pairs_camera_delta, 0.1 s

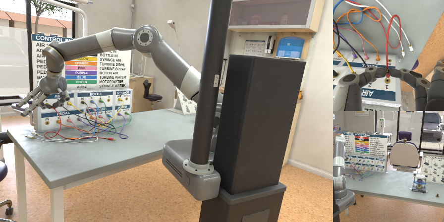R -543 -17 1119, -32 78 53, -72 16 -68, 5, tips 0 -17 158, 30 123 159, 0 12 160, -30 126 156. Base. Camera 1283, 10 -97 -24

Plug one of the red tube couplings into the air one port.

position x=-12 y=-4 z=+11 rotation rx=-0.7 ry=+2.0 rz=-0.1 grip=-5 thumb thumb_x=+0 thumb_y=+15 thumb_z=-10 index index_x=+0 index_y=+2 index_z=-2 middle middle_x=+0 middle_y=-24 middle_z=-17 ring ring_x=+0 ring_y=+0 ring_z=+0 | base forward=+0 left=+0 turn_left=+0.0
